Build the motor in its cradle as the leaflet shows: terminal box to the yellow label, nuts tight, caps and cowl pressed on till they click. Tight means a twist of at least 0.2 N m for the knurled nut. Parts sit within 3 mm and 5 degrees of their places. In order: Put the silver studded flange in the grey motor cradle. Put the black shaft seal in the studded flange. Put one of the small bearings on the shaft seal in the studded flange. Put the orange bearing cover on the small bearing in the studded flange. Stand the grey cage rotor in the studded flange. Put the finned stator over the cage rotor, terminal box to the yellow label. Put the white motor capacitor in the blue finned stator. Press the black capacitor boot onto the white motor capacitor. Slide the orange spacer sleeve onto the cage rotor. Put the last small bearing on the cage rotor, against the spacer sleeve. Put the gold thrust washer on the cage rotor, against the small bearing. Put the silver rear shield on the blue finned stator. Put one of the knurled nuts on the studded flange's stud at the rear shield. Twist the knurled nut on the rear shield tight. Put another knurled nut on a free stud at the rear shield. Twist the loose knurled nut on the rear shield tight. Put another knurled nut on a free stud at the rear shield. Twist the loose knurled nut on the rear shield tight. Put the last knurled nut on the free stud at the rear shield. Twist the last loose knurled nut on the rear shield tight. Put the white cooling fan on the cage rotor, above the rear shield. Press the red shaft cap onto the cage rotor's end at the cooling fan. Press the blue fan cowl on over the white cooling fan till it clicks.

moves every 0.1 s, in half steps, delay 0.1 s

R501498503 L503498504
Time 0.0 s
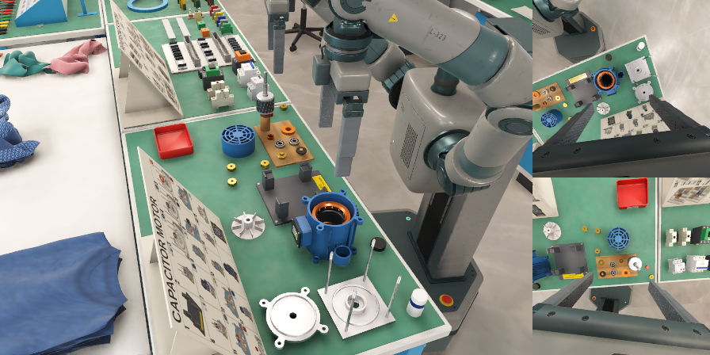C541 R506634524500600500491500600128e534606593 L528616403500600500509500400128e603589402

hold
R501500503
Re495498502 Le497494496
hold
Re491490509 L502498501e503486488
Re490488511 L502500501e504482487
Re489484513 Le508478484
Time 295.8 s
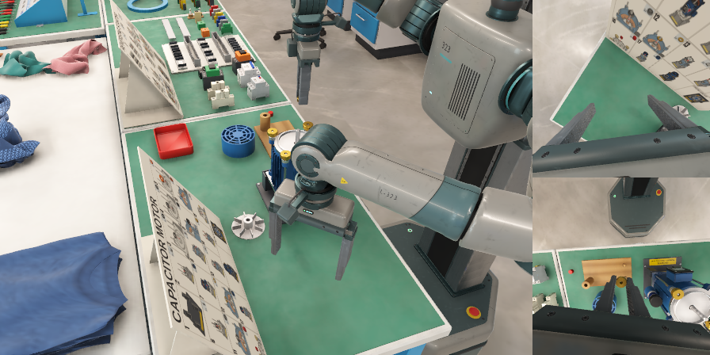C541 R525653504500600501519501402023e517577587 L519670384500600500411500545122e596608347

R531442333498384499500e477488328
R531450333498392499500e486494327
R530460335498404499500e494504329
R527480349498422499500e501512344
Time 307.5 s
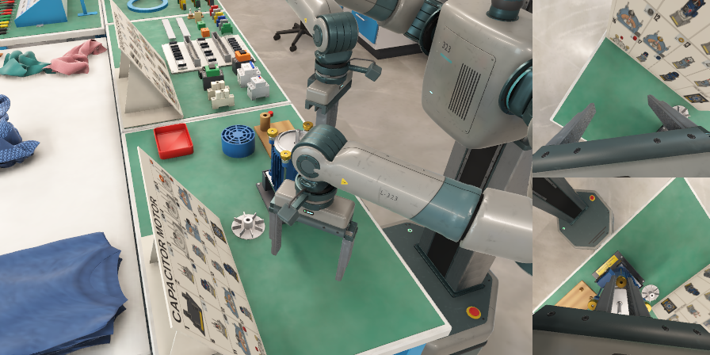C541 R533652452500600500438500422024e514576535 L519671384500600500411500545122e596608347

R501498504502666501500e530444493
R501498504502666501500
R503498505502666501500e535440489
R503498505500668500500
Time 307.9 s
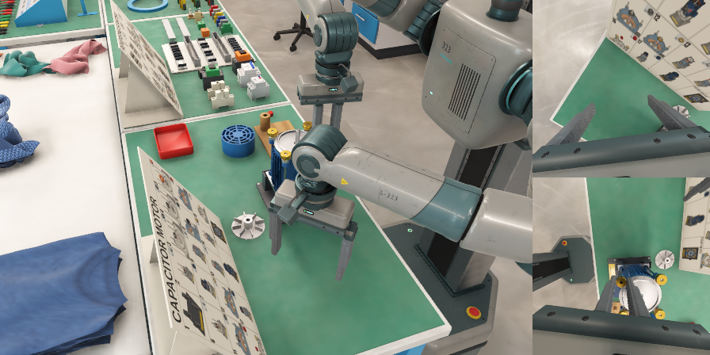C541 R533652452500600500400500499024e518567535 L519671384500600500411500545122e596608347

R503498505500668500500e541440484
R503498505500666500500
R503498505502666501500e550438477
R503498505502666501500e555438474
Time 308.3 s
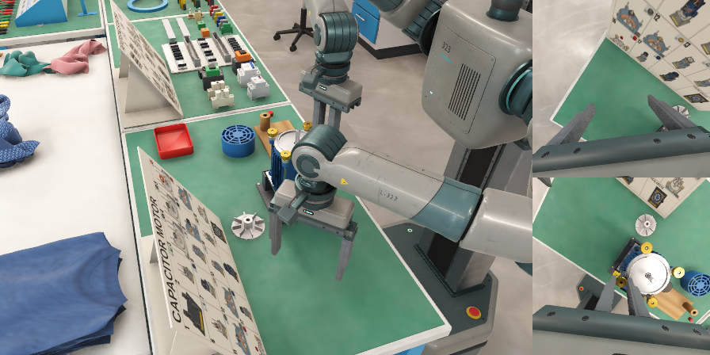C541 R533652452500600499437500578024e524557533 L519671384500600500411500545122e596608347

R503496505500666500500e561436470
R503496505500666500500
R503496503500666500500e570440462
R503496503500666500500
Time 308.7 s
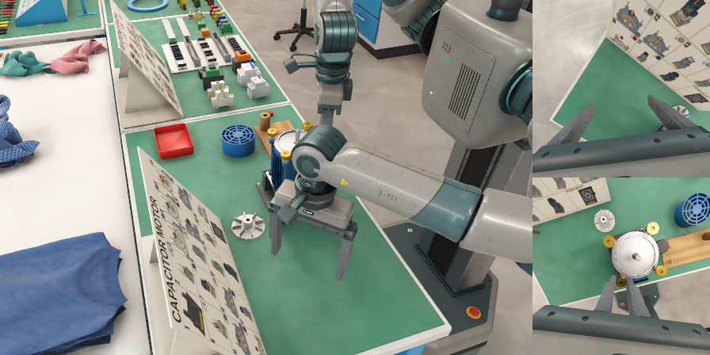C541 R533652452500600500522500598024e533547530 L519671384500600500411500545122e596608347

R503496503502666501500e582444449
R503496503502636501500
R501496503502588501500
hold
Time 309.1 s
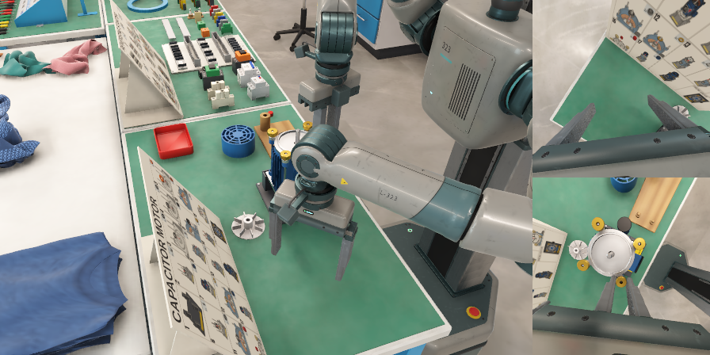C541 R533652452500600500587500550023e545538523 L519671384500600500411500545122e596608347

hold
hold
hold
R503496503500492500515
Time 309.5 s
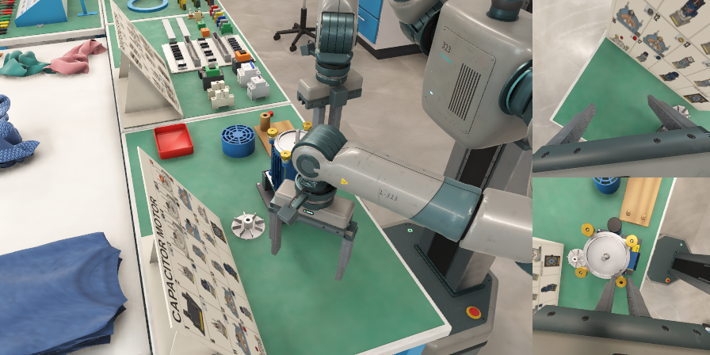C541 R533652452500600500592500540023e548537521 L519671384500600500411500545122e596608347

R503498503500450500508e435542531
R503498503500402500500
R499500504500364500500
R497500503498344499500
